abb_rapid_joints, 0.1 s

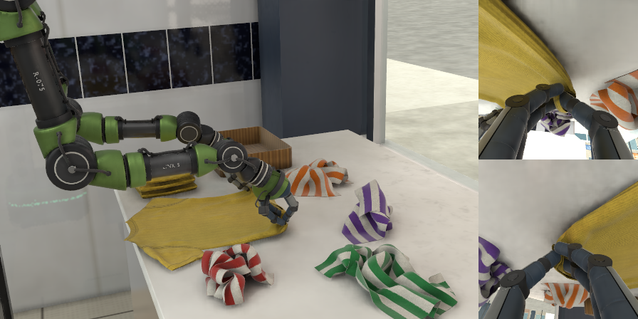R joints 0 4 86 -11 -37 -130, 627 -189 49, 37 33 -87, -81 57 -13, 0, tips 0 -5 146, 12 4 148, -12 5 147. L joints -10 4 83 -14 -33 -109, 624 75 47, 40 -53 -75, 79 61 -1, 0, tips 0 6 146, 12 -1 147, -12 -6 147. Torso joints 721. Base. Camera 135 -1486 644, 27 91 -30, 95 -30 -5
T_ROB_R: MoveAbsJ [0.1,3.9,86.3,-11.3,-36.6,-130.3], vmax, fine, tool0;
T_ROB_R: g_MoveTo 0.0;
T_ROB_R: Set_thumb [0.0,-5.0,146.1];
T_ROB_R: Set_index [11.5,3.7,147.6];
T_ROB_R: Set_middle [-11.5,5.2,146.7];
T_ROB_L: MoveAbsJ [-10.2,3.9,83.1,-14.0,-33.3,-108.6], vmax, fine, tool0;
T_ROB_L: g_MoveTo 0.0;
T_ROB_L: Set_thumb [0.0,5.6,145.5];
T_ROB_L: Set_index [11.5,-1.5,146.5];
T_ROB_L: Set_middle [-11.5,-5.8,147.5];
Set_torso [721.4];
Set_base [0.0,0.0,0.0];

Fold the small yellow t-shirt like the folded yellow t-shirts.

T_ROB_R: MoveAbsJ [0.5,3.9,85.7,-10.1,-35.9,-129.7], vmax, fine, tool0;
T_ROB_R: Set_thumb [0.0,21.6,129.6];
T_ROB_R: Set_index [11.5,-17.8,135.2];
T_ROB_R: Set_middle [-11.5,-14.4,136.3];
T_ROB_L: MoveAbsJ [-9.0,3.8,82.2,-9.7,-31.4,-110.4], vmax, fine, tool0;
T_ROB_L: Set_thumb [0.0,-20.0,130.2];
T_ROB_L: Set_index [11.5,16.7,136.2];
T_ROB_L: Set_middle [-11.5,15.4,136.4];
